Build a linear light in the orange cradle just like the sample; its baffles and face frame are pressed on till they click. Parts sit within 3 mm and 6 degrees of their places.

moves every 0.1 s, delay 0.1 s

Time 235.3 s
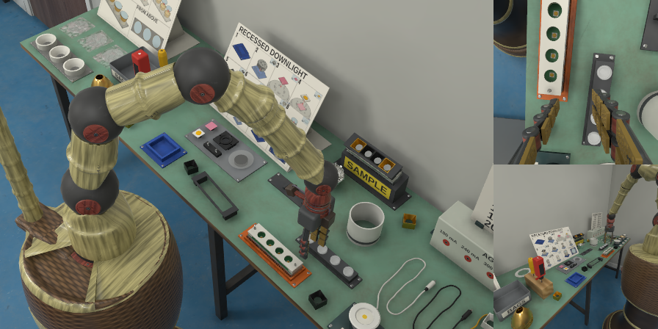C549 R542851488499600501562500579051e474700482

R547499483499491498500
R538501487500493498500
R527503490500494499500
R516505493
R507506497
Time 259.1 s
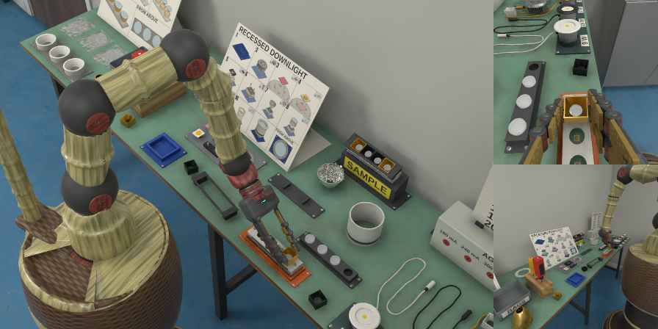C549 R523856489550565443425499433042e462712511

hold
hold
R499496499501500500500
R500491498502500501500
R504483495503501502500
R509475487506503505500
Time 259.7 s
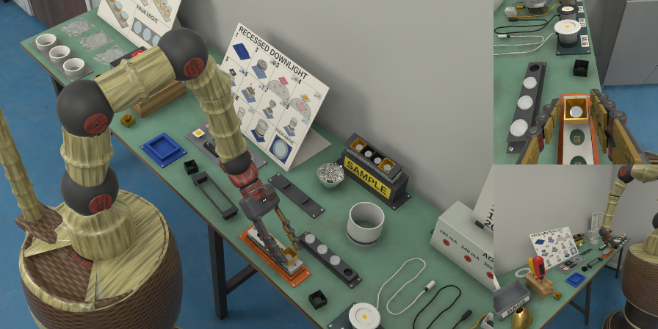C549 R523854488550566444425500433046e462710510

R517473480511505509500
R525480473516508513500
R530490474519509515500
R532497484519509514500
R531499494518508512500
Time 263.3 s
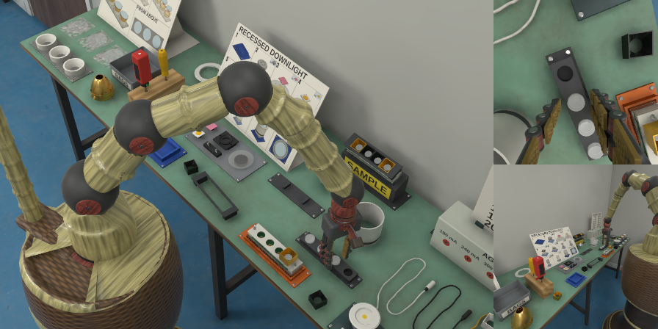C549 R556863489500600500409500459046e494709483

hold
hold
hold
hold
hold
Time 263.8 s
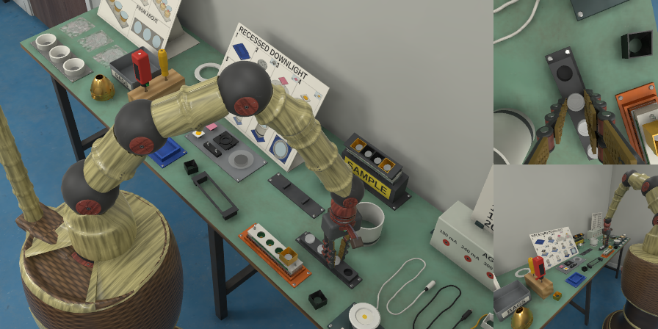C549 R556863489500600500409500459026e494709483

R499495500
R499489500
R497477500
R494465500
R486457501
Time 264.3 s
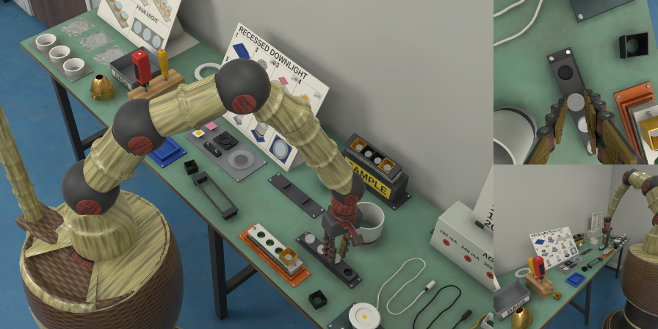C549 R556859489500600500409500459026e492707483

R475456503
R462463505
R450476507
R443488507
R443495508
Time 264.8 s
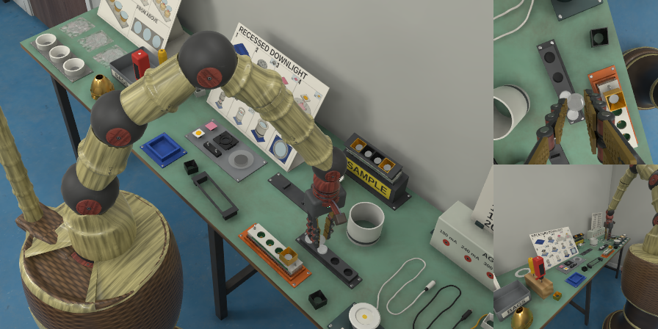C549 R538840492501600500409501459026e471688483

R451497507
R461499505
R475499503
R486500501
R494504500
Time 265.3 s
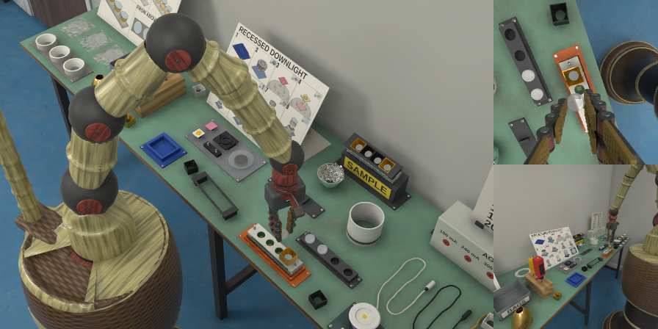C549 R519840494501600500409501459026e463683484

R498511500
R499518500
R498523500
R497522500
R498515500
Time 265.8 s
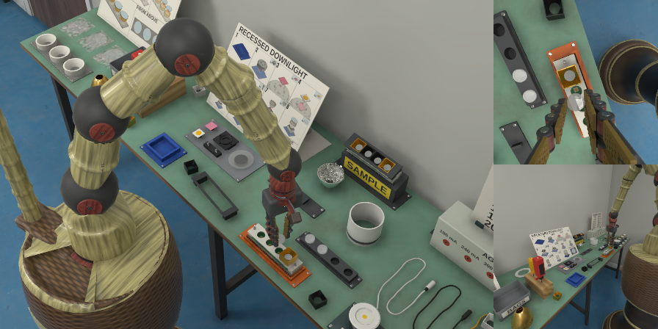C549 R518849495500600500409500459026e469688486

R499507500
hold
hold
hold
R499500499
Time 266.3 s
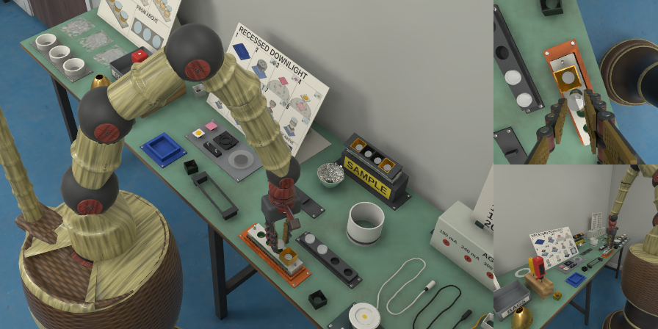C549 R518852495500600500409500459026e471690486

R499502499
R499504499
R499504499
R499504499
R499504499
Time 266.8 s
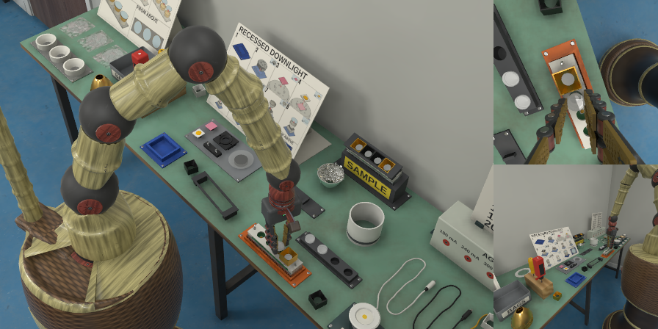C549 R518854494500600500409500459026e472691486

R498504500
R498504500
R499504500
R499505500
R499505499
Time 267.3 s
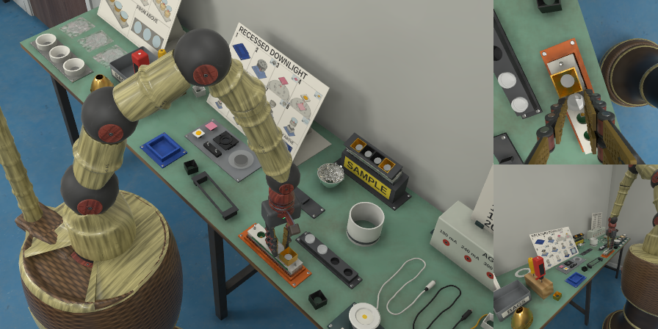C549 R518857494500600500409500459026e474693487

R498504499
R499498500
hold
hold
hold
hold
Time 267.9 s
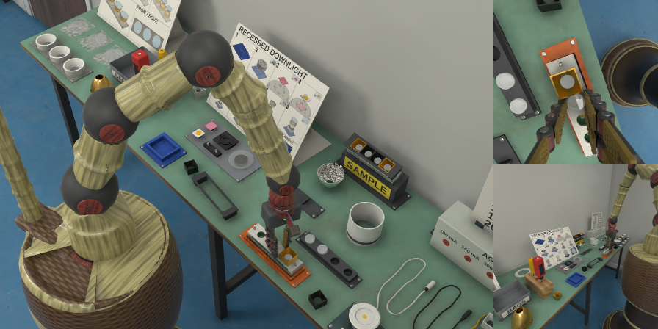C549 R518858494500600500409500459026e475694487

hold
R498498499500500500525
hold
hold
R499499500
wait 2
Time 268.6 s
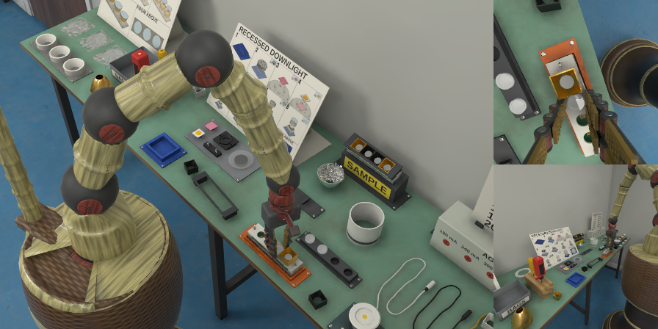C549 R518859494500600500409500459034e475694487

R499498500
hold
hold
R499494500
R499487500
R501475497499500499500
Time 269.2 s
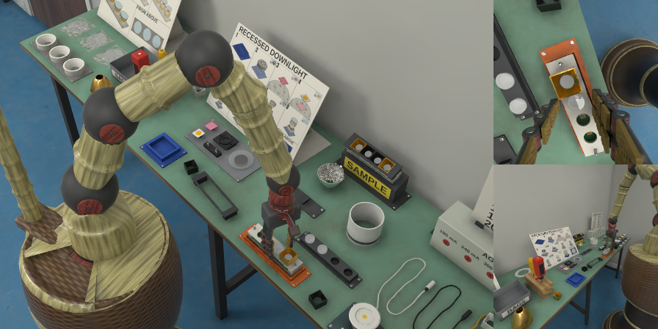C549 R518858494500600500409500459051e475694487

R502463494496500498500
R508460487491499496500
R514467479485498494500
R519481472480497492500
R524494468477497489500
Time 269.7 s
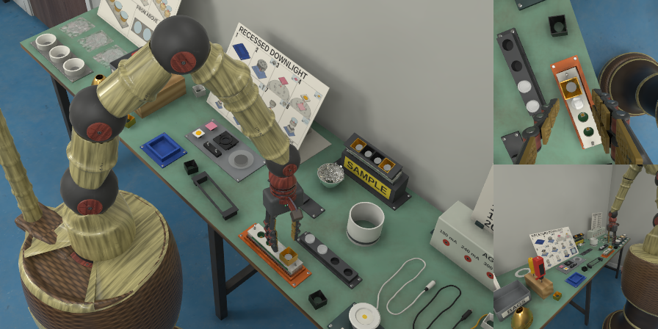C549 R522841488507599485409500458051e463685487

R526505466475497488500
R527515464473497486500
R527523464473496485500
R523529469477496487500
R517528477483497489500
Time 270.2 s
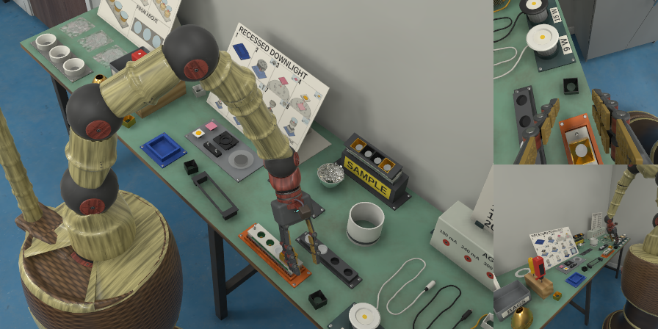C549 R536848470528580446412499453051e473702494

R509521486489498493500
R503513493494499496500
R500505497498499498500
hold
Re488509498
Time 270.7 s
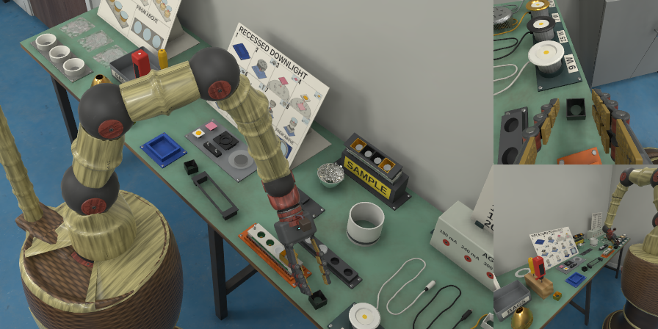C549 R540857465535569437413500451051e478712497

R499499500
hold
hold
R502498496
R504500493
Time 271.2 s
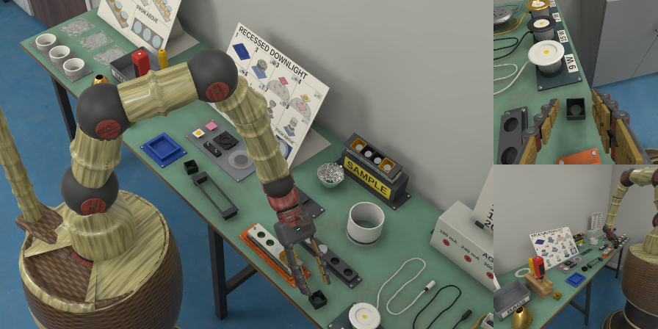C549 R540857465535569437413500451051e477712496

R504505492
R502511495499500499500
R501516497
R499518499
R498514500
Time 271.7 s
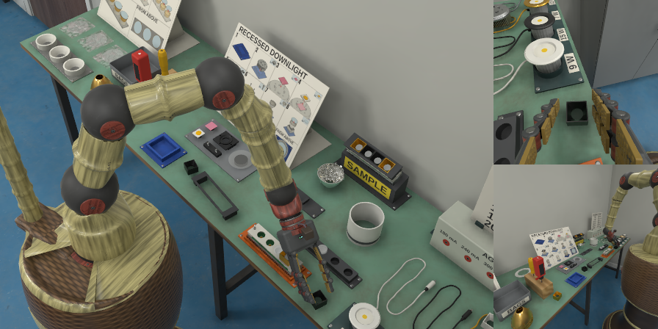C549 R543862462536568436413500451051e481717495

R498508500
hold
hold
R499498500
hold
R499499500500500500475
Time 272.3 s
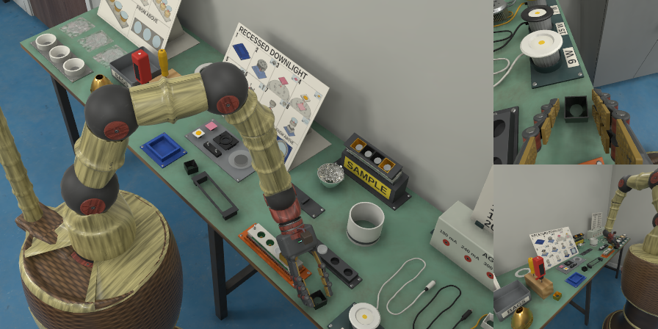C549 R542866462536568436413500451051e482721496

hold
Re491504497
Re491504497
hold
hold
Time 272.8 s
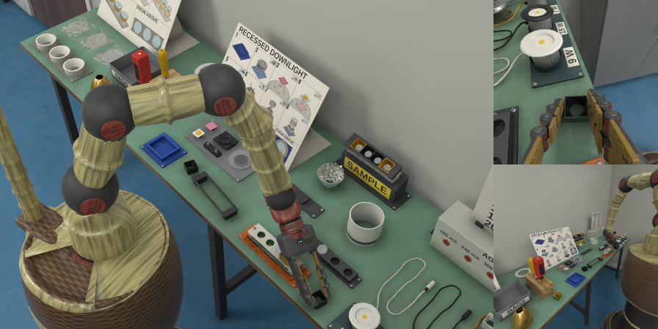C549 R542866462536568436413500451035e481721495

hold
hold
hold
hold
R499496500
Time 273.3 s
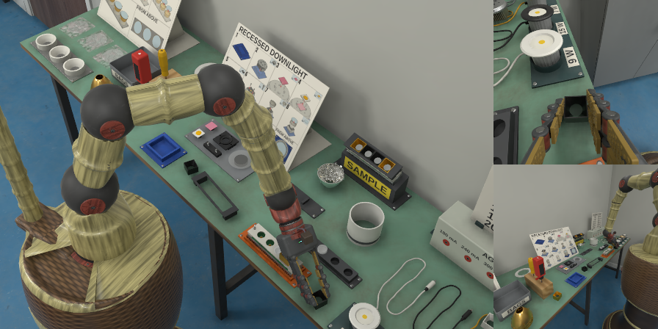C549 R542866462536568436413500451034e481721495

R498491501
R496483503
R491470510500498500500
R485459518500497500500
R477455529500495500500
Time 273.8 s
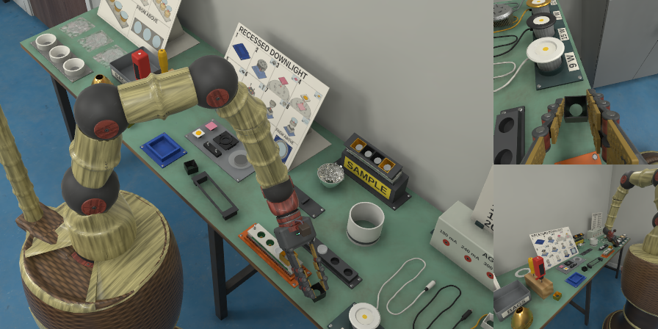C549 R540858465537568437414500449034e477716496

R470460538500493501500
R466472545500492501500
R464484547500492500500
R467494543500493500500
R472500536500494501500
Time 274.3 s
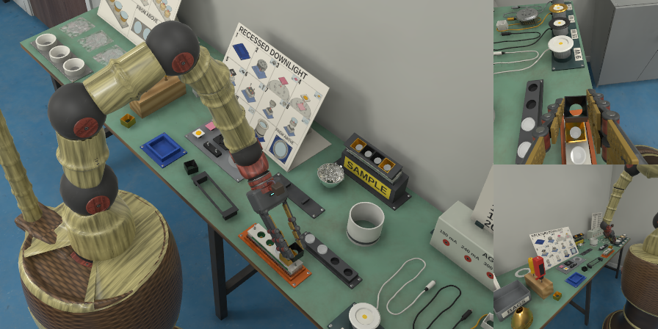C549 R523843488546568443422501437034e456700505

R479507525501495501500
R486512516
R493513507
R498510502500499501500
hold
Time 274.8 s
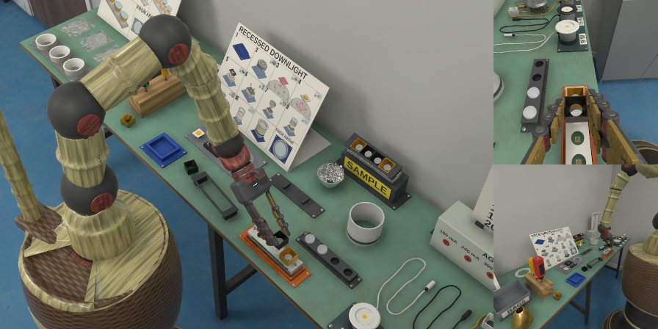C549 R517848496548569445425500434034e454703511

R499500499
hold
hold
hold
hold
R500499500
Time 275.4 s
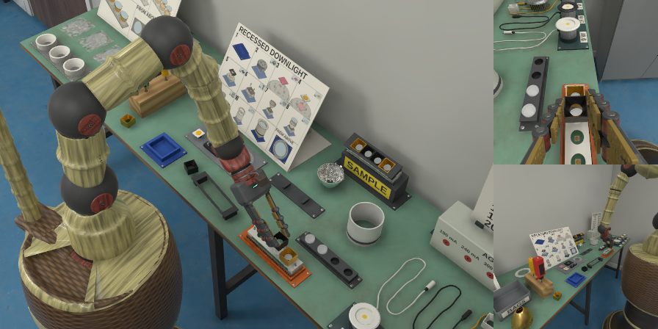C549 R517849496548569446425500433034e454703511

R500499499
R500499499
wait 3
R499500499
R499501499
R499503499
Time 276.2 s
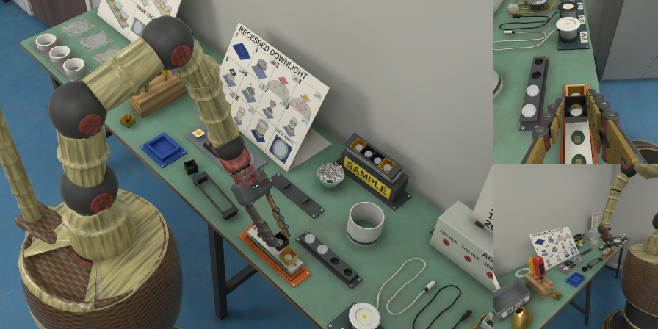C549 R517849496548569446425500433034e455704511

R499504499
R499504499
R499504499
R499505499
R499505499
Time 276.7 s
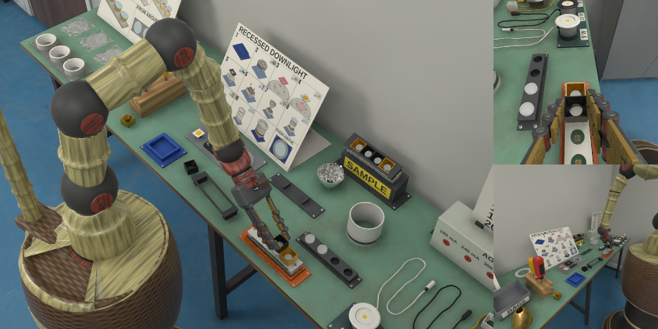C549 R517852496548569446425500433034e456705512

R500504499
R500504499
R500504499
R499505500
R499505500
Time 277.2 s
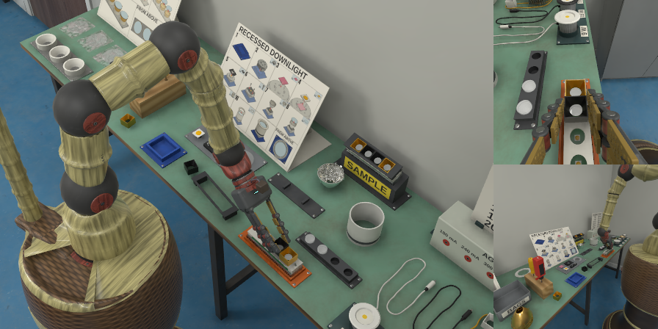C549 R517855496548569446425500433034e458708513

R499505499
R499499499
hold
hold
hold
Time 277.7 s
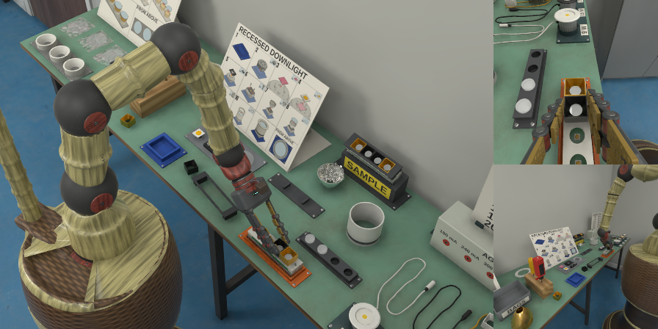C549 R517856496548569446425500433034e458709513

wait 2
R499502499
R499506499
R499509499
R499511499
R500511499501499501500
R500510499
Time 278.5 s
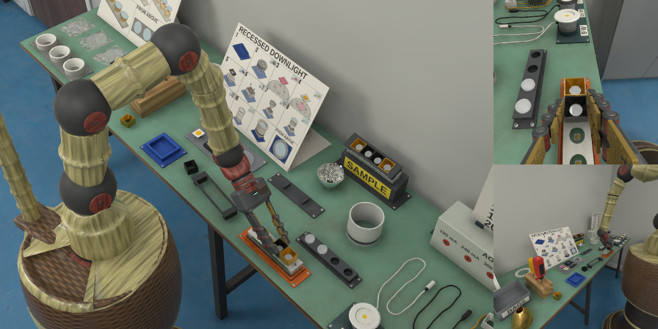C549 R517856496549568445425500434034e459710514

R500505499
R500501499
R500500499
hold
R499499499
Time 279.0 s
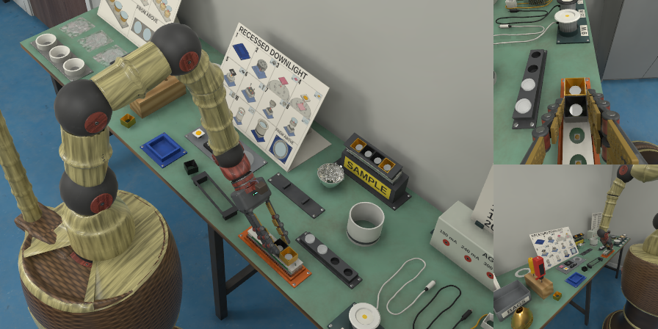C549 R517856496549568445425500433034e458710514

hold
R499500499501500501512
hold
hold
hold
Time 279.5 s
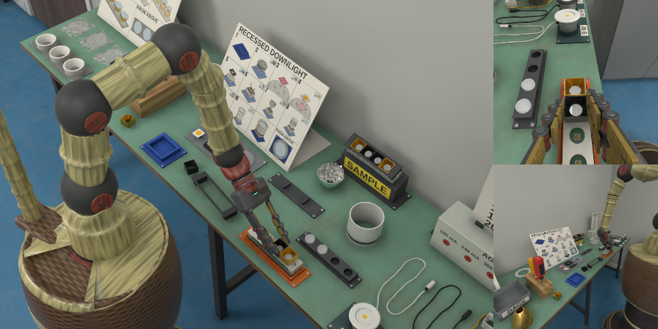C549 R517856496549568445425500433034e458710514

hold
R500499499
hold
hold
R499497499
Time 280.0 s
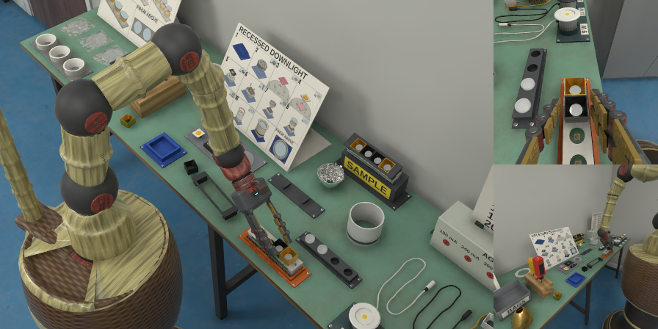C549 R517856496548569446425500433046e458709514

R499491499
R500484500
R503474500502501501500
R507469500505502504500
R516475500510505508500
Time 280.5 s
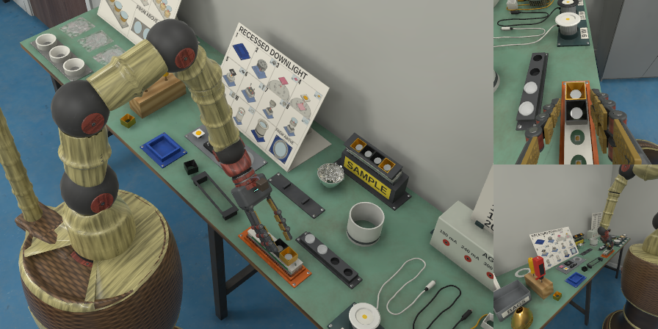C549 R518849496547570447425500434046e455701509

R523486501514507512500
R531495501518509514500
R536499502521511515500
R536503502522511515500
R535506503523510514500
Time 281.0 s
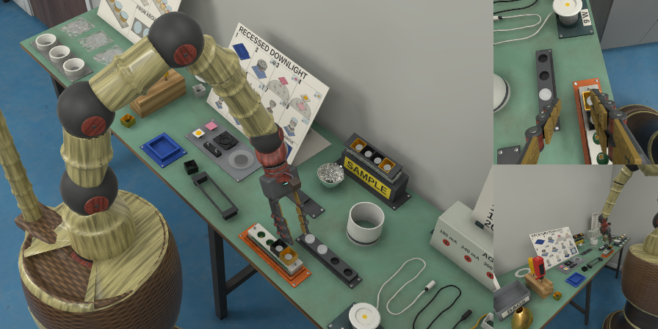C549 R530844496525589463417500444046e463693500

R532512503522509512500
R529521502520508509500
R522529502516506507500
R512533502511504504500
R504529502506502502500
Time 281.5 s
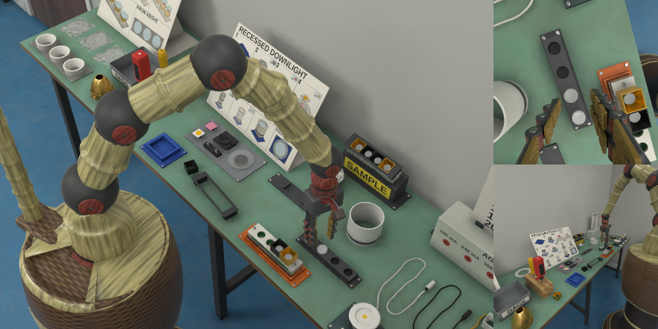C549 R547853497502600495409500458046e483700489

R498521501
R497511500
R497504500
R498500500500500500500
hold
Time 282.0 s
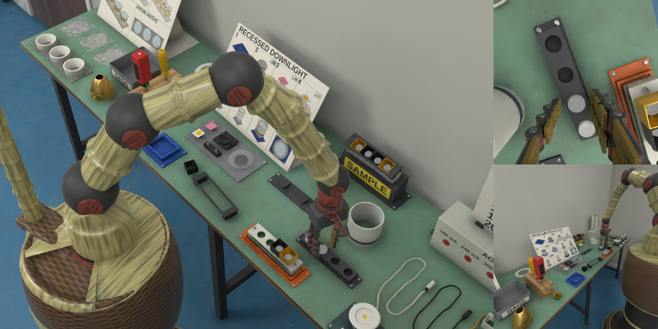C549 R549863498500600500409500459046e490708488

hold
hold
hold
R497498500
hold
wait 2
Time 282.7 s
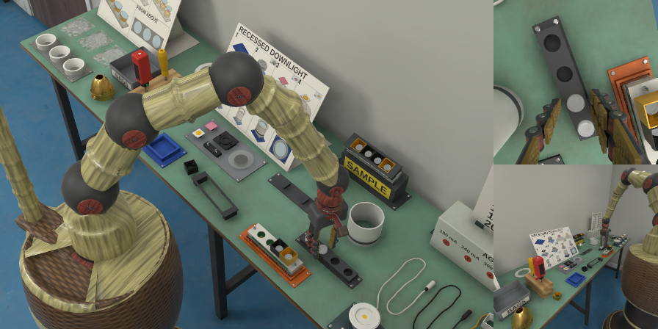C549 R548863498500600500409500459046e490707488

R499498500500500500477
hold
hold
hold
hold
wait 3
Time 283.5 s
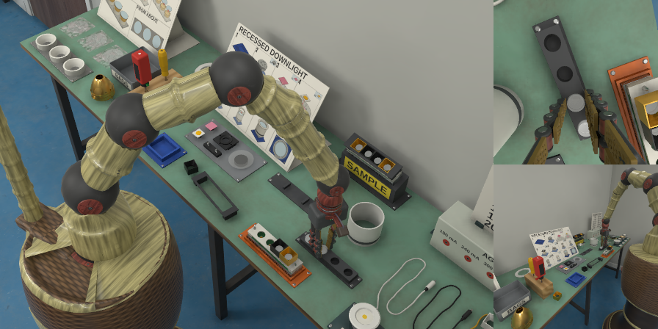C549 R548863498500600500409500459027e490708488

hold
hold
R499496499
R499489499
R497477500
R492462501
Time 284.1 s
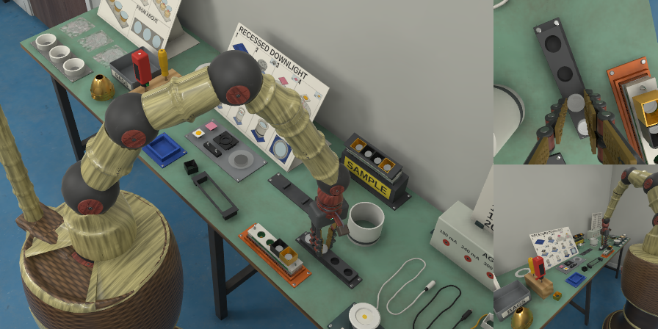C549 R548861498500600500409500459026e489707488

R483454501
R470454502
R456464503
R444478504
R440490504
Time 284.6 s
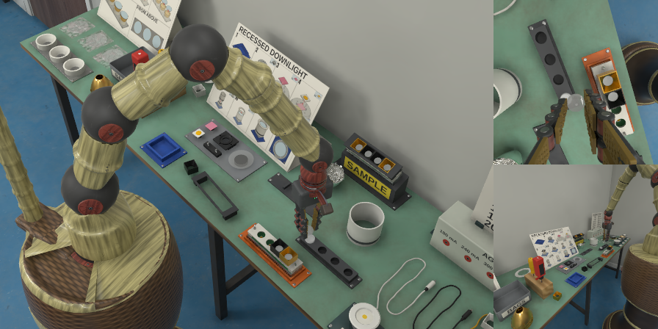C549 R534841499501600500409501459026e473691487

R446496503
R458499502
R473500502500501501500
R485502501
R494507500
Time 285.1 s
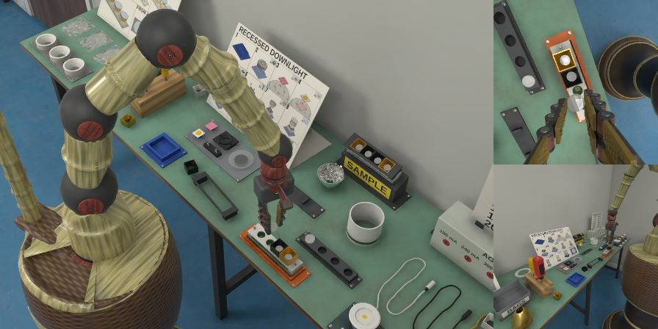C549 R513840501501600500408501460026e459683487

R497514500
R499522500
R499524500
R498520499
R499510499
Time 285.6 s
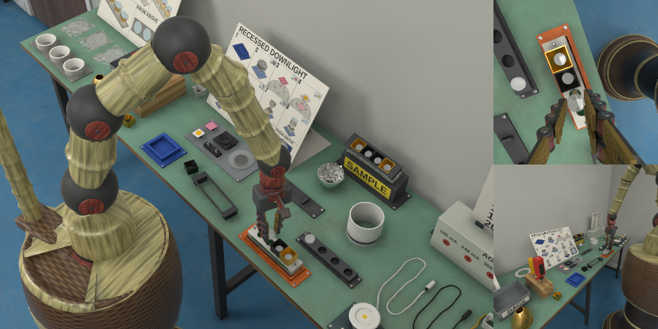C549 R512850501500600500408500460026e465688489

R498503499
hold
hold
hold
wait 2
R499500500
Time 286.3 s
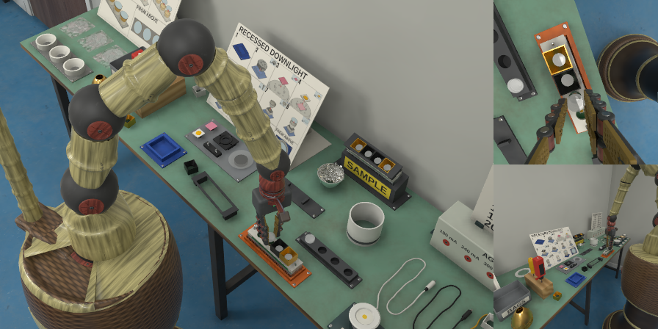C549 R512852500500600500408500460026e467690489

R499502501
R499504502
R499505501
R498505500
R498504500
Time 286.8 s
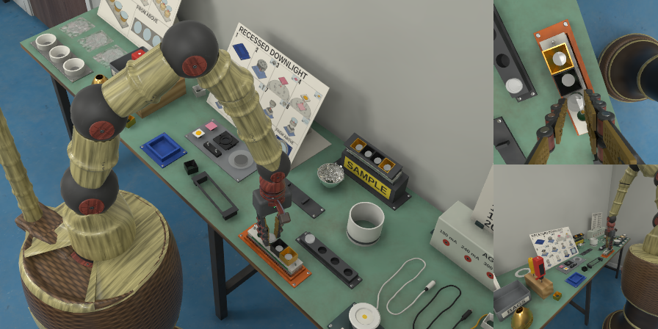C549 R512855501500600500408500460026e468691490

R499504500
R499504500
R499504500
R499504500
R499504499
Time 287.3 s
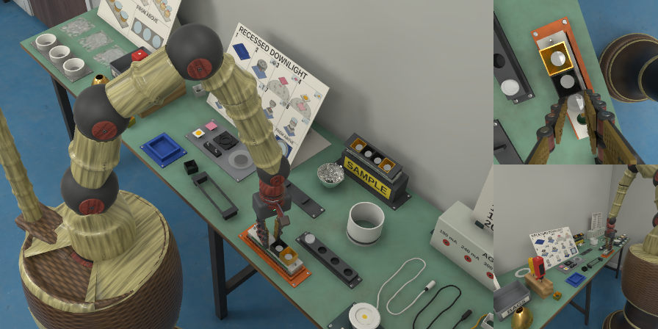C549 R512858501500600500408500460026e471693491

R499504499
R499498500
hold
hold
hold
